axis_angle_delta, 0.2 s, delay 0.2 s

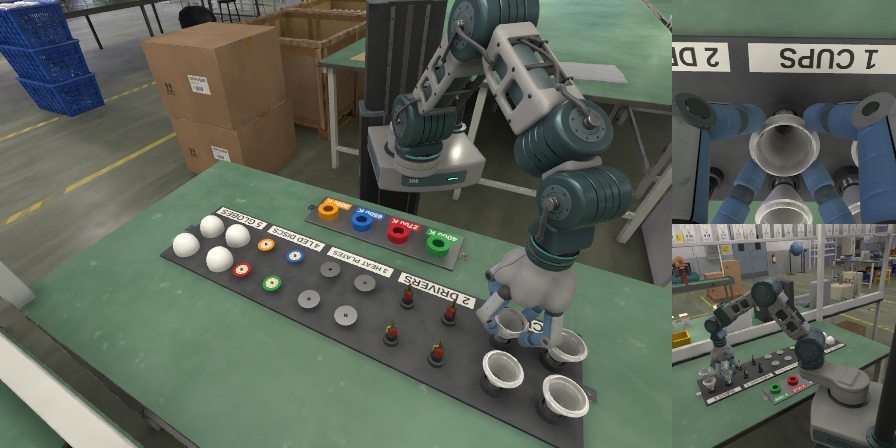R 628 41 69, 0 0 -100, 97 24 0, 50, tips 0 -34 157, 35 0 157, 0 35 157, -35 0 157. Base. Camera 926 -265 575, -75 3 -66, 7 100 -3

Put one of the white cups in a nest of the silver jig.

position: -1.9 -1.4 4.7; gripper: 3.5; thumb: 0.0 0.9 -0.3; index: -1.5 0.0 -0.5; middle: 0.0 -1.5 -0.5; ring: 1.5 0.0 -0.5
base: 0.0 0.0 0.0
